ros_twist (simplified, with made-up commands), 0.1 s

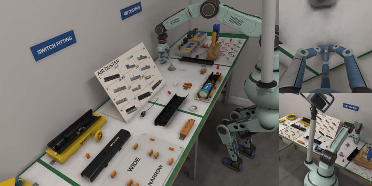R 602 185 817, 0 0 -100, 80 59 0, 13, tips 0 -14 147, 13 8 147, -12 7 147. Base. Camera -364 1242 1498, 65 -52 -55, -68 -72 -12

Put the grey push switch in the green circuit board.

twist: {linear: {x: 0.000, y: 0.000, z: 0.000}, angular: {x: 0.00, y: 0.00, z: 0.00}}
gripper: {position: 0.000}
thumb: {thumb_x: 0.000, thumb_y: 0.000, thumb_z: 0.000}
index: {index_x: 0.000, index_y: 0.000, index_z: 0.000}
middle: {middle_x: 0.000, middle_y: 0.000, middle_z: 0.000}
cmd_vel: {linear: {x: 0.000, y: 0.000}, angular: {z: 0.00}}
